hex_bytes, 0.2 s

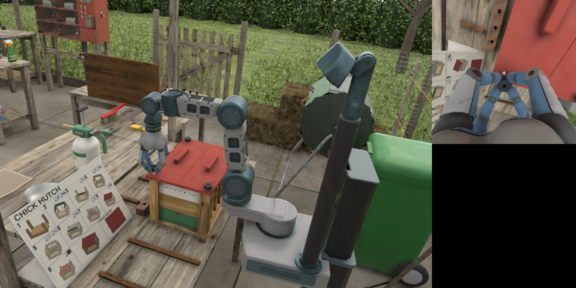R -192 670 1087, 0 100 0, 70 0 -71, 23, tips 0 -20 156, 22 0 156, 0 22 156, -20 0 156. Base. Camera 950, 4 45 89, 100 -8 0

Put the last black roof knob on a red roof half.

800800800800800800F258008008008008008008007FC7F3800800800800800800
